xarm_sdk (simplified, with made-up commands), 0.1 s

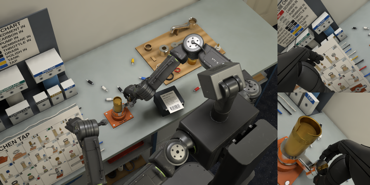R 487 79 96, 0 0 -100, 100 -2 0, 34, tips 11 16 104, 20 63 105, 5 62 105, -8 34 48, -18 34 44. L 394 411 301, 0 0 -100, -100 0 0, 81, tips 13 10 103, 18 -89 104, 3 -90 105, -11 -90 102, -24 -88 86. Base. Camera -259 667 1597, 42 -36 -83, -65 -76 1
right.set_servo_cartesian([487.0, 79.2, 96.2, 180.0, -0.1, 89.0])
right.set_gripper_position(358)
right.move_thumb(10.7, 15.9, 104.4)
right.move_index(20.1, 62.5, 105.1)
right.move_middle(5.2, 62.4, 104.9)
right.move_ring(-7.9, 34.3, 48.3)
right.move_little(-18.2, 33.7, 43.6)
left.set_servo_cartesian([394.5, 410.8, 301.4, 179.9, -0.1, -90.1])
left.set_gripper_position(850)
left.move_thumb(12.6, 10.4, 103.3)
left.move_index(17.7, -89.1, 104.2)
left.move_middle(3.3, -89.5, 105.2)
left.move_ring(-10.6, -90.1, 102.1)
left.move_little(-23.6, -87.9, 85.7)
base.move(0.0, 0.0, 0.0)

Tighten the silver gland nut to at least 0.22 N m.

right.set_servo_cartesian([486.8, 79.5, 96.5, 180.0, -0.1, 110.0])
right.set_gripper_position(397)
right.move_thumb(11.7, 13.9, 104.4)
right.move_index(20.0, 64.0, 104.9)
right.move_middle(5.2, 63.9, 104.8)
right.move_ring(-8.1, 34.6, 47.8)
right.move_little(-17.5, 33.9, 43.3)
left.set_servo_cartesian([394.2, 410.7, 300.9, 179.9, -0.1, -90.0])
base.move(0.0, 0.1, 0.0)
